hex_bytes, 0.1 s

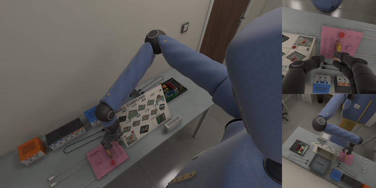R -199 899 422, -16 98 13, -75 -3 -66, 23, tips 0 -23 176, 15 22 178, -15 22 178. Base. Camera 1065, -2 74 67, 100 3 0

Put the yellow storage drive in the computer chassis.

7B989B8997F77EB854D91800800800800800800800800800800800800
